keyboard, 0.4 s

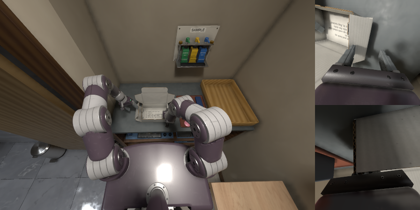R 91 825 476, 1 74 67, -100 3 -2, 14. L -208 756 469, 37 93 -1, -93 37 -1, 70. Base. Camera 1707, 0 83 55, 100 0 0

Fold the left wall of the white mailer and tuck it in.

R> x4 L> d60 f18 w1 l2
